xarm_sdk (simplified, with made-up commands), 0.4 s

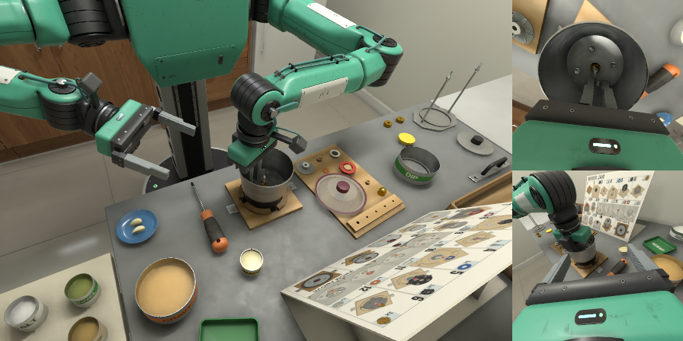R 509 -167 182, 63 73 -26, 76 -65 0, 110. L 536 -20 62, -1 0 -100, 43 -90 -1, 15. Base. Camera 906 -230 550, -58 35 -74, 46 89 6
right.set_servo_cartesian([509.5, -167.4, 182.3, 179.4, -75.0, 49.8])
right.set_gripper_position(850)
left.set_servo_cartesian([536.0, -19.8, 62.1, -179.6, 0.2, 25.7])
left.set_gripper_position(114)
base.move(0.0, 0.0, 0.0)

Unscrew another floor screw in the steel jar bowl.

right.set_servo_cartesian([509.5, -167.4, 182.3, 179.2, -75.0, 50.0])
left.set_servo_cartesian([535.8, -19.9, 61.2, -179.5, 0.2, 25.6])
left.set_gripper_position(0)
